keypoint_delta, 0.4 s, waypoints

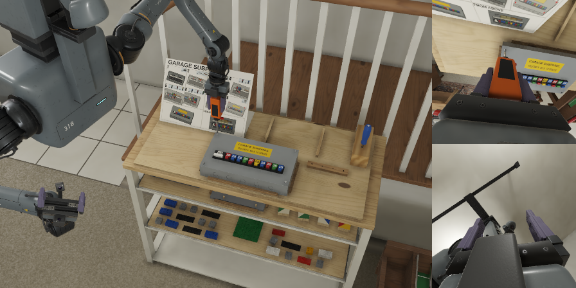R -447 1045 819, 31 -92 -22, 95 30 7, 94. L -37 1383 1543, -5 99 -13, 94 1 -34, 46. Base. Camera 1625, -2 72 69, 100 3 0

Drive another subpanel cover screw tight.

R500500500 L499504499491500504509501498 B500500500
